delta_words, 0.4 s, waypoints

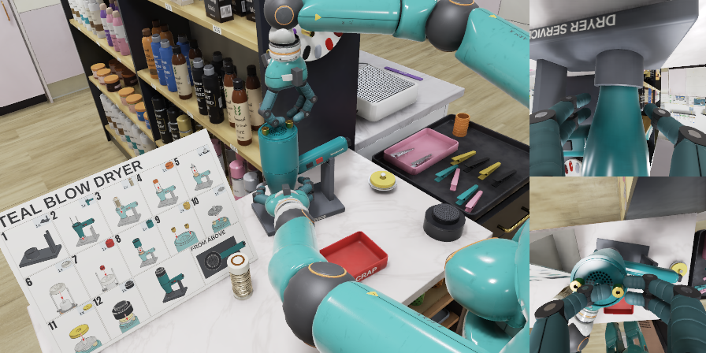R 11 488 831, -2 100 0, 84 1 54, 14, tips 0 -16 130, 12 15 130, -12 16 131. L -11 650 814, -9 34 94, -100 -1 -9, 74, tips 0 46 145, 12 -45 146, -12 -46 147. Base. Camera 735, -5 60 80, 100 8 0

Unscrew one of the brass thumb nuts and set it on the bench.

R right 6 away 2 cw 56 open 1t500499499i500500500m500500500 L near 1 open 1t500500500i500499500m500500500 B500500500
